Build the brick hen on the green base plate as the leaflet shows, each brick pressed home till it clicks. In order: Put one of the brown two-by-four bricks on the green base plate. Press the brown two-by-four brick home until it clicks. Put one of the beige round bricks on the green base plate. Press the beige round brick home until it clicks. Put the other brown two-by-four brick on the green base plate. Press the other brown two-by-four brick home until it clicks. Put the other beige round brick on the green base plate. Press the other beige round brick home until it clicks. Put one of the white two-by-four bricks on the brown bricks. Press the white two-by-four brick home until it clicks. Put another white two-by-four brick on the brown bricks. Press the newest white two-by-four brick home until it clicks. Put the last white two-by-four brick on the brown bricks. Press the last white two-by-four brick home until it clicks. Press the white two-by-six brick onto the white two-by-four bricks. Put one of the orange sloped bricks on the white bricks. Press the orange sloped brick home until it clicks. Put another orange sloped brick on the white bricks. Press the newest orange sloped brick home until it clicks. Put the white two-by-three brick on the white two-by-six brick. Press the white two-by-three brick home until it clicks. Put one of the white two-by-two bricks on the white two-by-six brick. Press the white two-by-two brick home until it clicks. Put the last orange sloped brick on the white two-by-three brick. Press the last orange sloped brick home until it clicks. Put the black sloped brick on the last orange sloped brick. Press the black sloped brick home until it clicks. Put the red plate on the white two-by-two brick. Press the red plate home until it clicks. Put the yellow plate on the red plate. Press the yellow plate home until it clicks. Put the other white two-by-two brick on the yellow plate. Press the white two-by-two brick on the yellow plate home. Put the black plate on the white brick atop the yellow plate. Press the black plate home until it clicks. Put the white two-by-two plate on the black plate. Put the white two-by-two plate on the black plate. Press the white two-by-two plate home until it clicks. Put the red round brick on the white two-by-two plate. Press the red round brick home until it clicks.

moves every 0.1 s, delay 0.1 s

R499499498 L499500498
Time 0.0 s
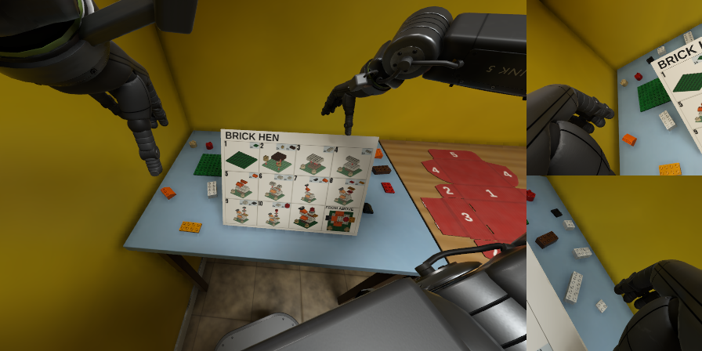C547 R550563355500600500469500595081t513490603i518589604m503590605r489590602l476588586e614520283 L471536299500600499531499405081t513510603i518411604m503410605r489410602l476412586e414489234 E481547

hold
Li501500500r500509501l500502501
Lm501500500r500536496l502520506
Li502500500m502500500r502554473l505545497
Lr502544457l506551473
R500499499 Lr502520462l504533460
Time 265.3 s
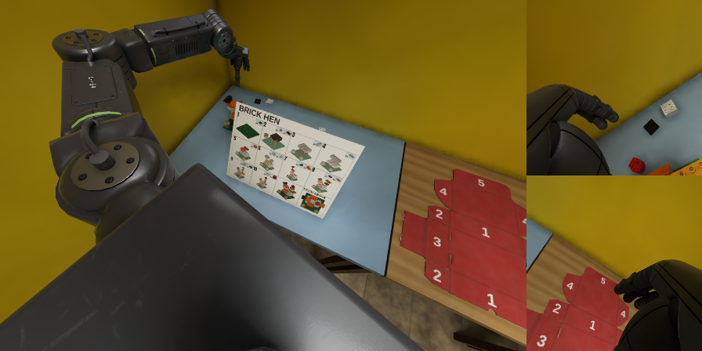C561 R633560258500600500566500575081t513490603i518589604m503590605r489590602l476588586e603517165 L482608415504600499477500403064t513498605i520422605m505420605r492467555l482467550e422553336 E540561

L455507467500462493500t500495500i500506500m500505500
L458507468500464494500t500497500i500501500
L463506472501468495500t500492500i500501500m500501500l500500499
L474504480500478496500t500499500i500502500m500502500l501500500
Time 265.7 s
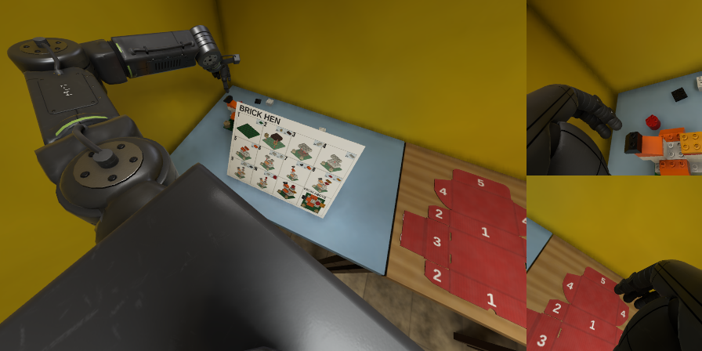C561 R633560258500600500566500575081t513490603i518589604m503590605r489590602l476588586e603517166 L469611405511599502517500401051t513492604i520428605m505428605r492467555l482467550e412552328 E540561

L486502488500488498500t500497500
Lt500502500
hold
L499499499
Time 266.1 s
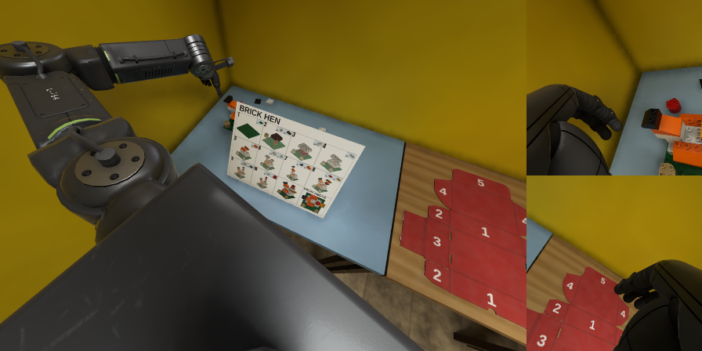C561 R633560258500600500566500575081t513490603i518589604m503590605r489590602l476588586e603517166 L464612402513599505531500405047t513489604i520430605m505430605r492467555l483467550e410552326 E540561

hold
B501501499
B506506493
B515515483
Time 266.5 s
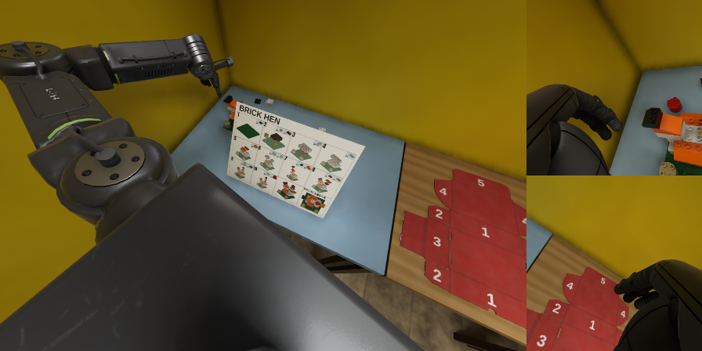C561 R633560258500600500566500575081t513490603i518589604m503590605r489590602l476588586e603517167 L463611402513599504531500405048t513490604i520430605m505430605r492467555l483467550e411552328 E540561

B526526471
B535535461
B540540456
B542540455
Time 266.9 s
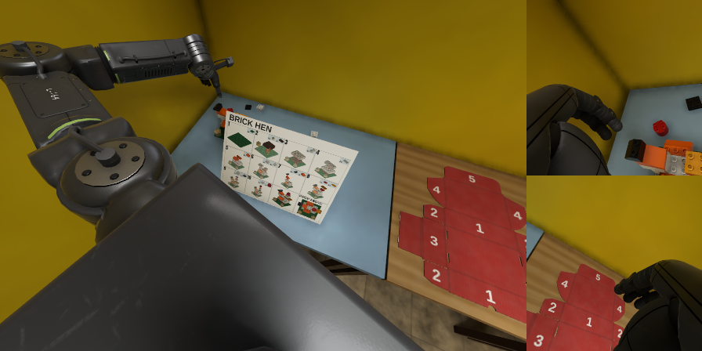C561 R633560259500600500566500575081t513490603i518589604m503590605r489590602l476588586e602517169 L463611402513599505531500405048t513490604i520430605m505430605r492467555l483467550e412552333 E540561

B539538457
B533532463
B523523473
B512512486
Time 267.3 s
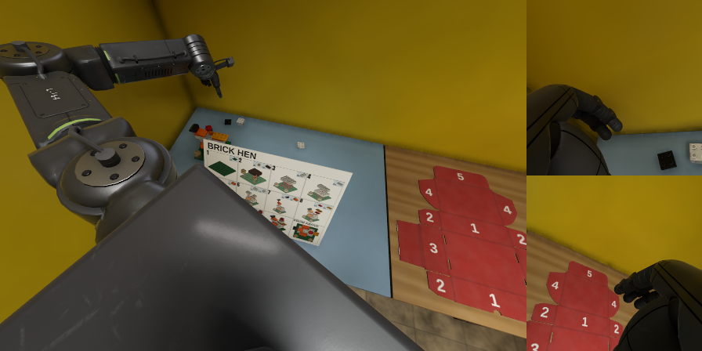C562 R633560257500600499566501575081t513490603i518589604m503590605r489590602l476588586e603518164 L464612401513599504531499405048t513490604i520430605m505430605r492467555l483467550e411551326 E540561

L500496494
hold
hold
hold
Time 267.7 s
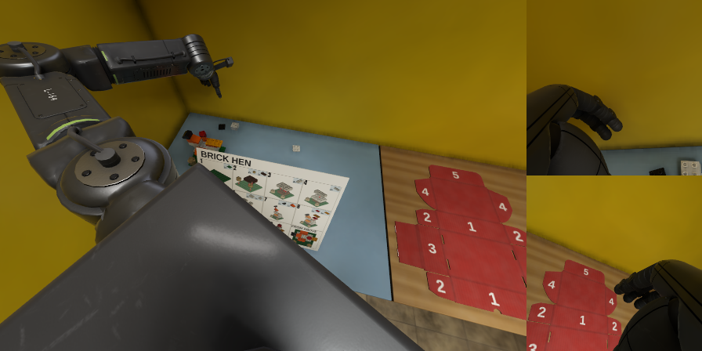C561 R633560258500600500566500575081t513490603i518589604m503590605r489590602l476588586e603517166 L463611401513599505531500405048t513490604i520430605m505430605r492467555l483467550e410551326 E540561

hold
hold
hold
hold
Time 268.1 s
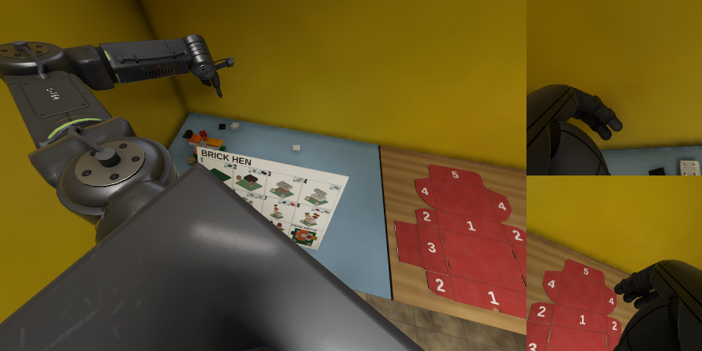C561 R633560258500600500566500575081t513490603i518589604m503590605r489590602l476588586e603517165 L464612401513599504531500405048t513490604i520430605m505430605r492467555l483467550e410552326 E540561

hold
hold
hold
hold
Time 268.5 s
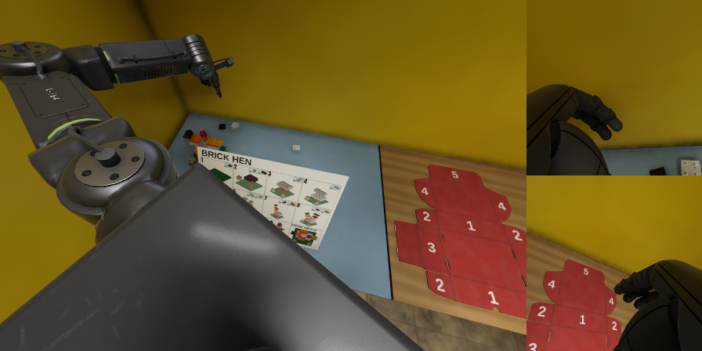C561 R633560258500600500566500575081t513490603i518589604m503590605r489590602l476588586e603517166 L464611402513599504531500405048t513490604i520430605m505430605r492467555l483467550e410552327 E540561

hold
L502517503502489497500
L504536506503478494500
L507552510505469492500
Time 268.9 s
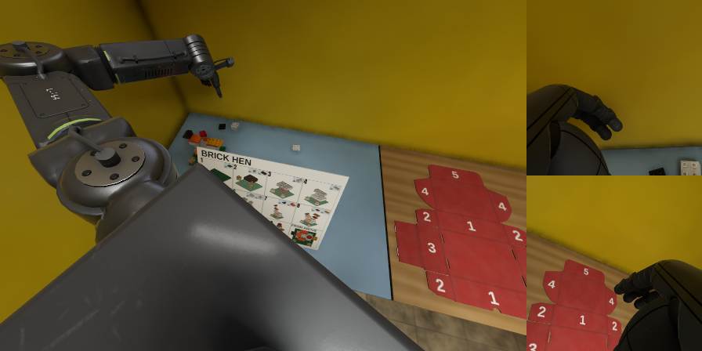C561 R633560258500600500566500575081t513490603i518589604m503590605r489590602l476588586e603517166 L464614402514599506536500407048t513490604i520430605m505430605r492467555l483467550e412552328 E540561

L508558512506465491500
L509560512506464492500
L509561512506463493500
L509561511506463495500
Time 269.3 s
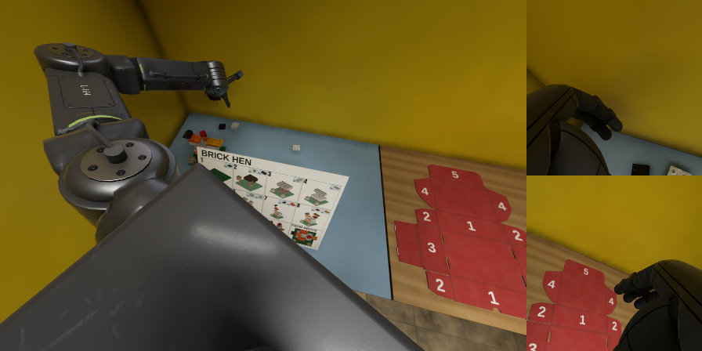C561 R633560258500600500566500575081t513490603i518589604m503590605r489590602l476588586e603517166 L467632406519597517567500426048t513490604i520430605m505430605r492467555l483467550e424559337 E540561

L509560511506463497500e559536525
L509555510506465498500e560536520
L508548509505470499500
L505532506503479499500
